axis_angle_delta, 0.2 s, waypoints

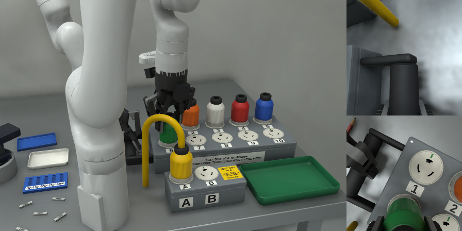R 300 -313 123, 3 8 -100, 95 -30 0, 47. L 249 -221 38, 8 -50 -86, -65 63 -43, 29. Camera -339 -800 557, 71 53 -46, 60 -80 0

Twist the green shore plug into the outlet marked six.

right position: 0.1 0.0 0.2; rotation: 0.00 0.00 -1.00 0.5; gripper: 6.4
left position: 0.0 0.4 -0.7; rotation: 0.92 0.21 0.32 0.4; gripper: 0.0
